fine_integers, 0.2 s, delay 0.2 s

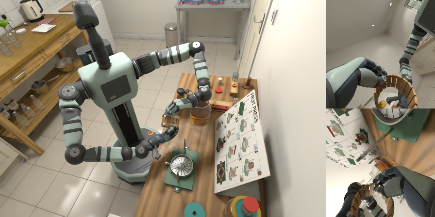R 450 151 149, 2 75 66, -10 66 -74, 2, tips 10 33 104, 24 45 105, 5 50 106, -8 32 50. L 421 135 235, -10 -79 -61, -6 61 -79, 0, tips 13 -35 104, 20 -46 104, 5 -45 105, -8 -32 49. Base. Camera 920 -127 894, -61 29 -74, 53 84 -10
45046,15095,14891,-8438,578,896,189,1032,3309,10389,2420,4494,10456,536,5023,10632,-753,3174,4989,42071,13529,23471,144,-27194,13337,0,1281,-3482,10416,1950,-4575,10441,471,-4528,10516,-846,-3209,4936,0,0,0

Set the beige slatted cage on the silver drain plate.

46092,14229,14213,-8472,510,866,2891,1220,1786,10452,2240,6050,10512,466,6248,10566,-853,3274,5389,42061,13538,23475,152,-27199,13322,0,1693,-6393,8770,1685,-3275,9812,414,-3080,9708,-847,-3200,4934,-1,-13,1
